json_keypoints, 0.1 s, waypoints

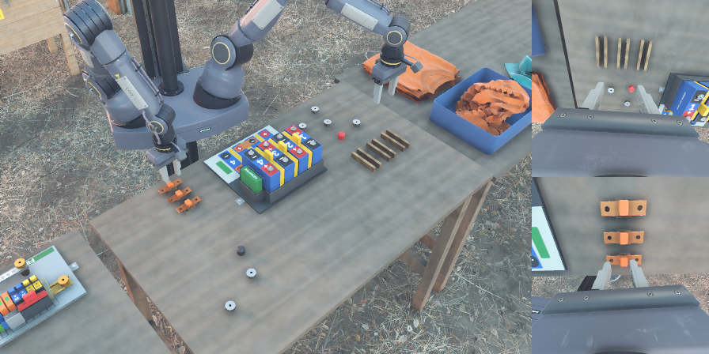R 329 -90 65, 0 1 -100, 40 -92 0, 34. L 372 600 217, 0 0 -100, 33 -94 0, 59. Base. Camera 1472 -210 1213, -65 24 -72, 35 94 0
{"right": {"points": [328.4, -90.6, 184.8, 318.2, -65.2, 64.9, 339.8, -114.6, 64.7]}, "left": {"points": [371.6, 600.1, 337.4, 385.0, 563.0, 217.5, 358.7, 637.3, 217.4]}, "base": [0.0, 0.0, 0.000]}

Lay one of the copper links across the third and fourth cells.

{"right": {"points": [324.3, -99.2, 179.1, 315.5, -73.5, 59.2, 334.1, -124.1, 59.1]}, "left": {"points": [372.4, 600.3, 337.5, 385.3, 562.8, 217.6, 358.6, 637.0, 217.4]}, "base": [0.0, 0.1, -0.001]}
